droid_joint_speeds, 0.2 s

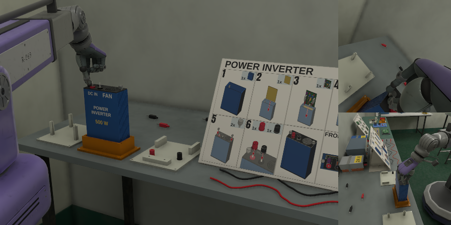R joints -4 94 143 -7 -57 11, 784 48 212, 0 -1 -100, 100 -10 0, 0, tips 10 39 123, 25 55 121, 7 36 82, -8 31 75, -18 31 66. Torso joints 628. Base. Camera -546 -453 535, 94 18 -29, 18 -98 -2

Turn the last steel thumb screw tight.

[0.00, 0.00, 0.000, 0.00, 0.00, 0.00, 1.00, 0.027, 0.004, 0.001, -0.007, -0.008, -0.002, 0.000, 0.000, 0.000, 0.000, 0.000, 0.000, 0.000, 0.000, 0.000, 0.000, 0.000, 0.000, 0.00]
